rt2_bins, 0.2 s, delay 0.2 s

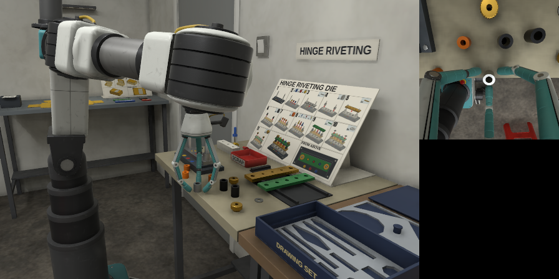R 316 -228 14, 0 0 -100, -47 -88 0, 35, tips 0 -24 199, 20 12 199, -20 12 199. Base. Camera 28 -931 356, 40 88 -27, 91 -42 0

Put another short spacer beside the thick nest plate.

0 128 128 128 128 128 128 225 128 130 128 126 127 128 129 127 128 128 128 128
